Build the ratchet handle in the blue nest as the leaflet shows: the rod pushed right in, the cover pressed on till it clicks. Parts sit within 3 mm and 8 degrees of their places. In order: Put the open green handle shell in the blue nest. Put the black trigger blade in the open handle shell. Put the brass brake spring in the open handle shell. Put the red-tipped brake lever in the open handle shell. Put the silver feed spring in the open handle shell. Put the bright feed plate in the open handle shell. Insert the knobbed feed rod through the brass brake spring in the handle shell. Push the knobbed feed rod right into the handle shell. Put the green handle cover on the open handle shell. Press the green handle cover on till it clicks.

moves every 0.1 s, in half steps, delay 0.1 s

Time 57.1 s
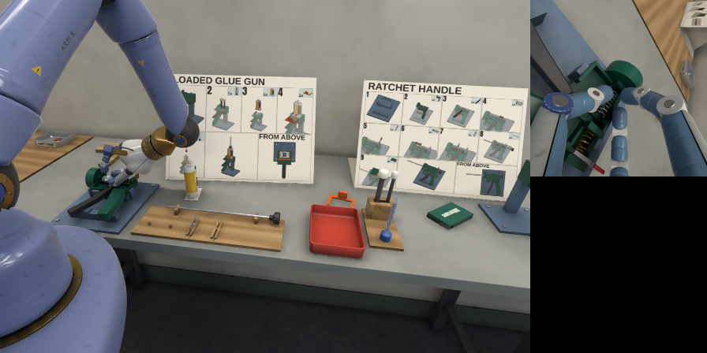C530 R400597420416553511491465593015t500484646i509506646m483511646e434490382

hold
Rm498500501
R504490495502498499500
R512472485503494493500
R527466468511486483500i504502500m500499500
R545478445518478472500t500501500i505502501m503498500
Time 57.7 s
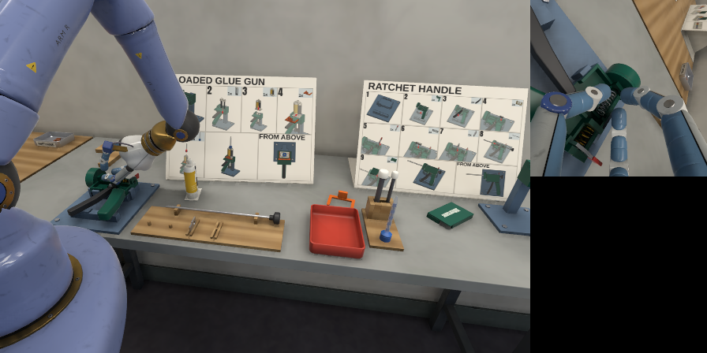C530 R403592416419558509484462591018t500481647i510506646m482511647e433484377

R557490430521472463500
R562498426522468460500
R565500427522466460500m502499499
R570500428522464457500i501501500
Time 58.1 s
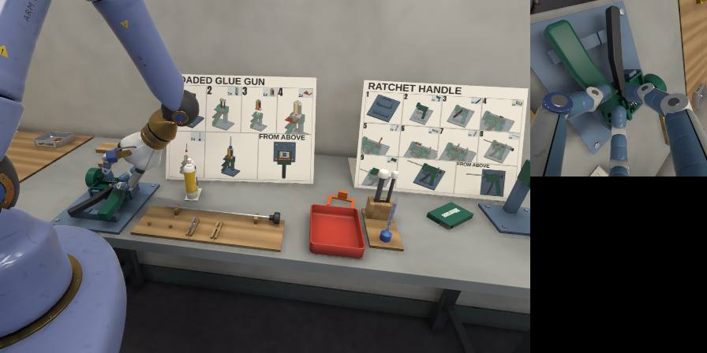C530 R417592400437577505453456576018t500483647i514508647m484509647e431473365

R575500435519462456500
R581502445517460456500e480472451
R589502457512458456500e482478461
R592500469511458457500e489484472
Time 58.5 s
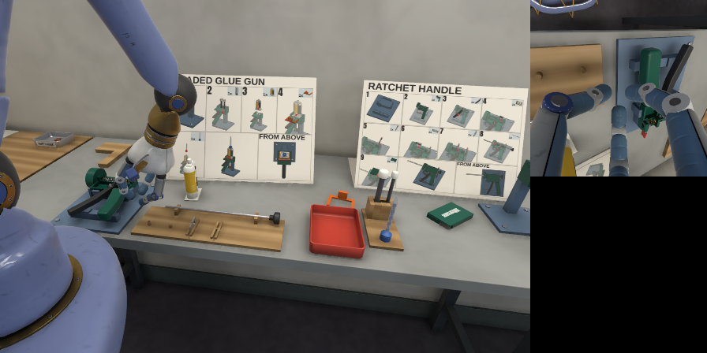C530 R436592388462593503421467552018t500483647i514509647m485509646e428466354

R595502481508456457500
R595506488505456456500
R577512493502462463500
R552520495502468470500
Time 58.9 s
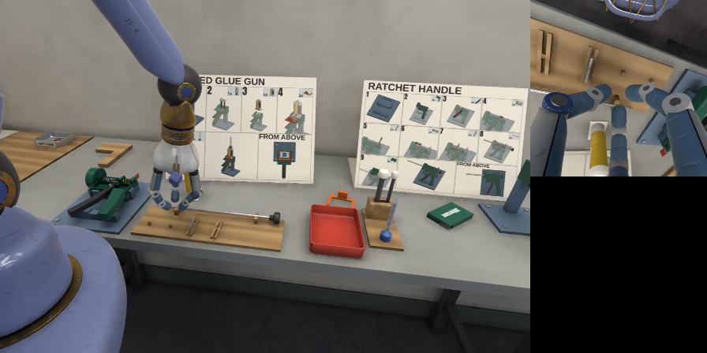C530 R456594385490599501403490523018t500483647i514509647m485509646e428465352

R528520499500480478500
R512510500500490488500
hold
hold
